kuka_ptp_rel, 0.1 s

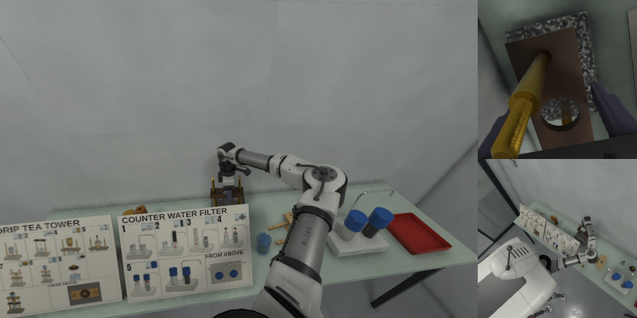R joints 38 100 -100 92 -80 80 136, 788 60 143, 0 -1 -100, -100 -9 0, 70. Torso joints 671. Base. Camera 258 2 701, 82 2 -57, 2 -100 0

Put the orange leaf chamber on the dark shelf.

PTP_REL {A1 0.00, A2 1.12, A3 1.00, A4 0.09, A5 1.09, A6 0.95, A7 0.06}
